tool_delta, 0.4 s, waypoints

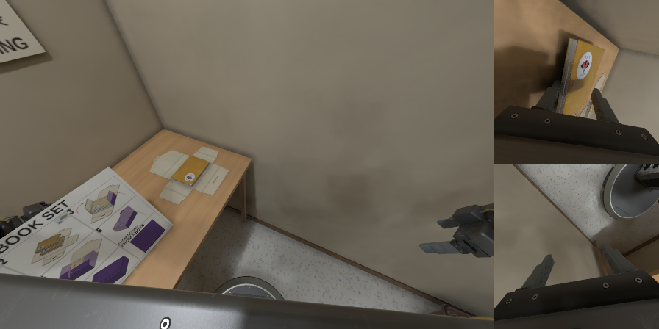R 477 429 137, -7 98 18, -82 4 -57, 91. L -672 601 297, 35 55 75, 24 -83 50, 58. Camera 1463, 0 75 66, 100 0 0

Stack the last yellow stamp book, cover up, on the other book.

R501494506499490465494 L500511499500500500460
